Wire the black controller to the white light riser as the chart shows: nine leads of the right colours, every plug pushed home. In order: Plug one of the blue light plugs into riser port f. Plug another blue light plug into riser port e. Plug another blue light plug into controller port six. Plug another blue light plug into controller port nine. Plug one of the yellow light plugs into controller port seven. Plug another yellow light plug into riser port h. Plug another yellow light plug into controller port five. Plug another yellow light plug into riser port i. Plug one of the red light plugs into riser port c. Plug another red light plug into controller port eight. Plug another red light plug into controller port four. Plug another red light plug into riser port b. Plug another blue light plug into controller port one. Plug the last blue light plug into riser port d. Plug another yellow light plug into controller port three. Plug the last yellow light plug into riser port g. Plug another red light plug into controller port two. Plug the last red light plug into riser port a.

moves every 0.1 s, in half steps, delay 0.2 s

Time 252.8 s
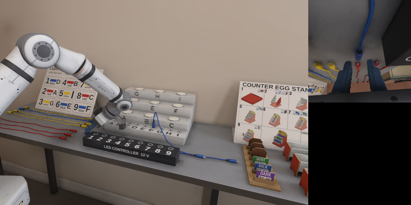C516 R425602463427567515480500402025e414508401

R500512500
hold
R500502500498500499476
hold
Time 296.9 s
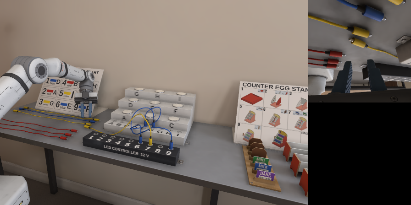C516 R418592483509576436599499513025e388526433

R501496494512554503500
R501496494509554504500
R502496495508554506500
R502500496508554506500
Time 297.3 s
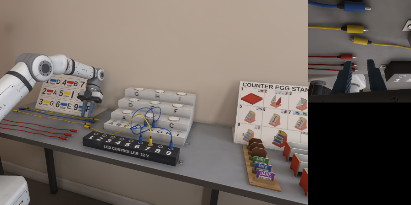C516 R417591482480583448595503468025e395522428

R502500496506556505500
R502498496504556506500
R503500497501554507500
R503502497500554509500
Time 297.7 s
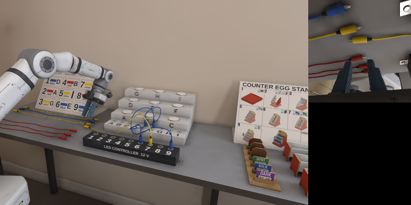C516 R418591481460584462577508437025e401518422

R503502497499554508500
R503502497499554508500
R503502499498554510500
R504502500495554511500
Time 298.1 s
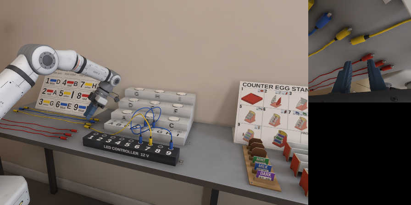C516 R418591480444581481545511411025e405514415

R506504501494554513500
R504506500494554513500
R505506498494552513500
R506508501493552515500
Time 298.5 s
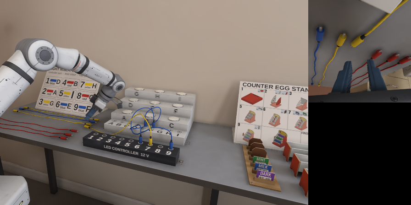C516 R419592480434575504505510401025e407510409

R506510501493550515500
R506514501493544515500
R504512500495530511500
R503512499498518505500
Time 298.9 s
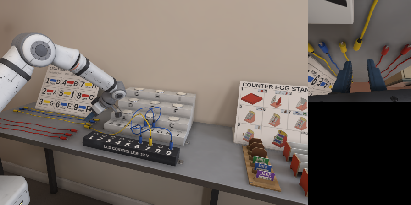C516 R420594480432569526467503406025e409506404

R500506500499508502500
R500502500
hold
hold
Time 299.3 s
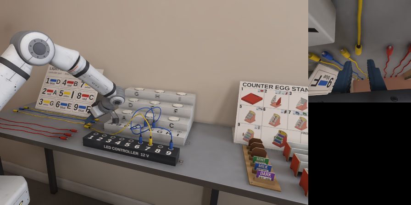C516 R421596480433567533456500410025e409506403

R491508505500506500500
R485520509500510500500
R483528510500512500500
R485532509500510500500
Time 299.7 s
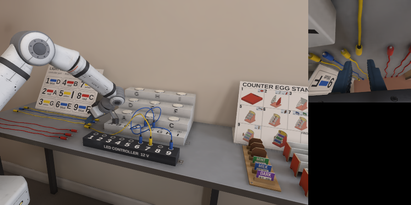C516 R420598481434567534454500411025e408506403

R490528507500506500500
R497522503
R500512500
hold
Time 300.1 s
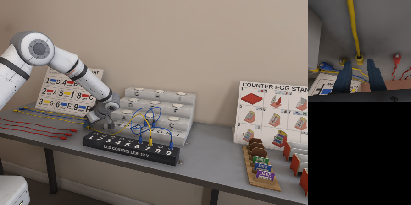C516 R417604483436567538449500414024e408507405

hold
R500502500499500497475
hold
R500502500500500500500
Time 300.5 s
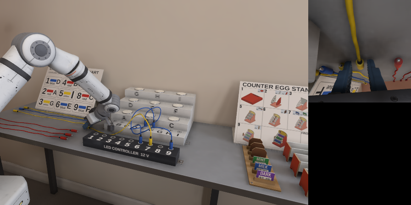C516 R417605483436567538449500414025e408507405

hold
R500502500
hold
hold
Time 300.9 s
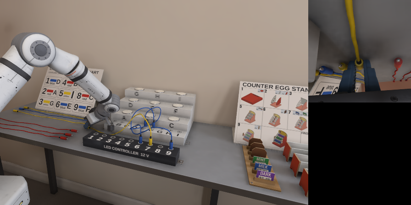C516 R417605482436567538449500414012e408507405

hold
R500488500
R503472499
R508442497502498495500
R515418496504492491500
R530400492506484483500
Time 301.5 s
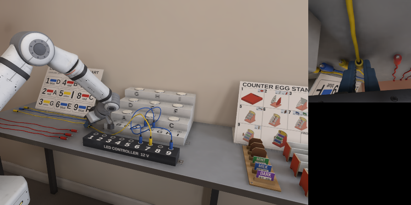C516 R418601482436567538449500414012e407504402

R545398487510478474500
R560404483512474468500
R572412482512470464500
R588424480513468462500
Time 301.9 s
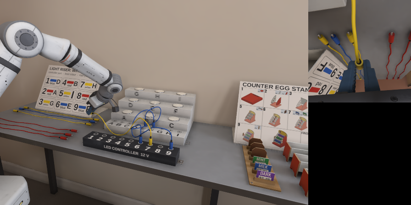C516 R425580480443574535461513409012e403498395

R596432477513466460500
R601442475516466459500
R605452475516466459500
R610460475514468458500
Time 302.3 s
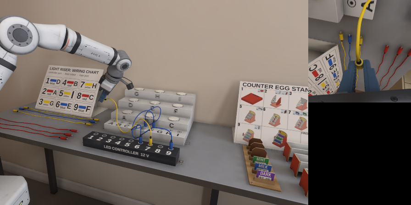C516 R445564475458586531490529405012e405498392

R612466475514468458500
R612472475514466458500
R611478477514466458500
R610484479514468458500
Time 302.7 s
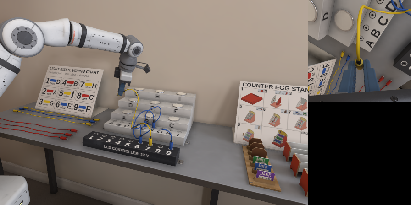C516 R468555470478592532524538410012e411500390

R608488478516468459500
R606494479516466459500
R601500480517466457500
R593506483515468456500
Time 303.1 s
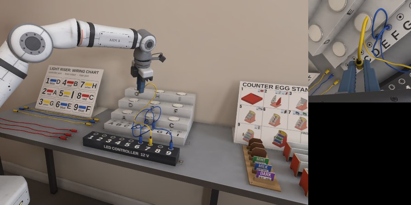C516 R492552465496592539556534425012e418504388

R588512485514468458500
R580522488516466459500
R568530489516468459500
R549544493515472463500
